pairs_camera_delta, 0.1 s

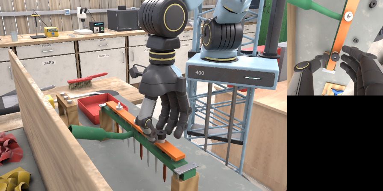R 44 89 651, 1 94 35, 70 -26 67, 36, tips 0 -31 176, 30 29 178, 0 29 178, -30 28 178. Camera 495, -1 -93 -36

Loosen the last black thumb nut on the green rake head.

position x=+0 y=+0 z=+0 rotation rx=+0.5 ry=-1.9 rz=-0.7 grip=-18 thumb thumb_x=+0 thumb_y=+10 thumb_z=+0 index index_x=+0 index_y=-10 index_z=+0 middle middle_x=+0 middle_y=-10 middle_z=+0 ring ring_x=+0 ring_y=-10 ring_z=+0
